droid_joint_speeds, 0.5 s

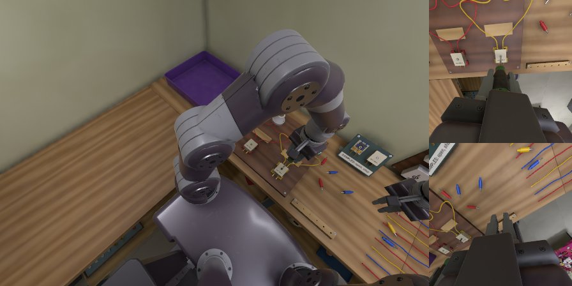R joints 10 13 26 99 0 42 17, 426 -255 172, 0 0 -100, -45 -89 0, 14. L joints -26 11 26 103 0 40 11, 379 34 171, 0 0 -100, -27 -96 0, 31. Torso joints 706. Base. Camera -13 46 749, 34 34 -88, 71 -70 0

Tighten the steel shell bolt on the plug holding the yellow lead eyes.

[0.00, 0.00, 0.00, 0.00, 0.00, 0.00, 0.00, 0.85, 0.01, 0.00, 0.00, 0.00, 0.00, 0.00, -2.25, 0.78, 0.000, 0.000, 0.000, 0.000]
